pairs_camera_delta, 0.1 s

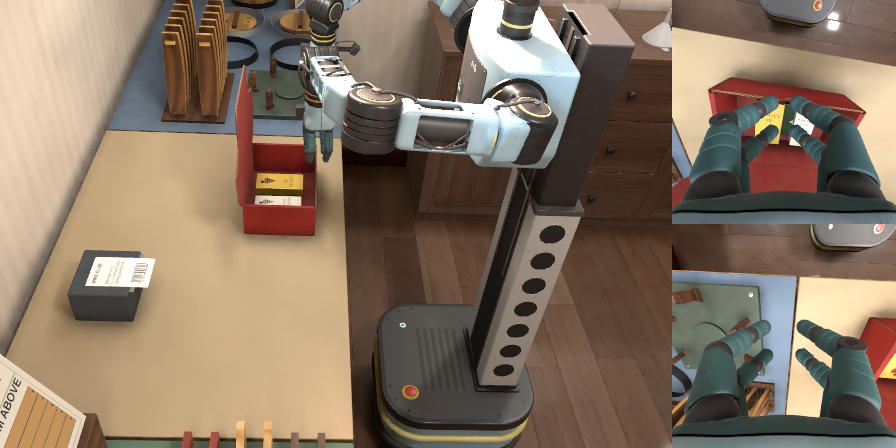R -39 -347 1673, -6 69 72, 6 72 -69, 26, tips 19 -21 131, 19 21 131, -19 21 131, -19 -21 131. L -43 -158 1469, -6 75 66, 16 66 -74, 11, tips 19 14 131, 19 -13 131, -19 -14 131, -19 14 131. Base. Camera 1803, 5 -75 -66

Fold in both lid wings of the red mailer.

R: position x=-6 y=+0 z=-9 rotation rx=-0.5 ry=-3.4 rz=-2.7 grip=-1 thumb thumb_x=+0 thumb_y=+0 thumb_z=+0 index index_x=+0 index_y=+0 index_z=+0 middle middle_x=+0 middle_y=+0 middle_z=+0 ring ring_x=+0 ring_y=-1 ring_z=+0 | L: position x=-5 y=+2 z=-11 rotation rx=+0.4 ry=+2.7 rz=+2.9 grip=+2 thumb thumb_x=+0 thumb_y=+3 thumb_z=+0 index index_x=+0 index_y=-4 index_z=+0 middle middle_x=+0 middle_y=-4 middle_z=+0 ring ring_x=+0 ring_y=+3 ring_z=+0 | base forward=+0 left=+0 turn_left=+0.0
